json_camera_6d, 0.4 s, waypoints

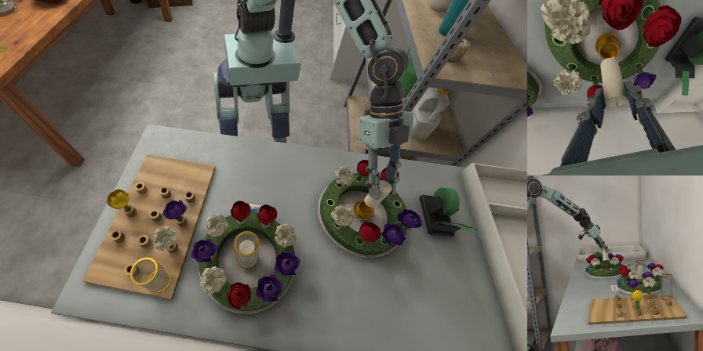R 294 30 640, 15 89 43, 94 -26 21, 35. Base. Camera 716, 4 -53 -85
{"arm": {"position": [0.294, 0.030, 0.640], "rotation": [-0.302, -0.370, 0.879, 0.941, -0.265, 0.212], "gripper": 0.035}, "base": [0.000, 0.000, 0.000]}

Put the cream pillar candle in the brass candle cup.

{"arm": {"position": [0.295, 0.039, 0.658], "rotation": [-0.310, -0.363, 0.879, 0.937, -0.274, 0.217], "gripper": 0.034}, "base": [0.000, 0.000, 0.000]}
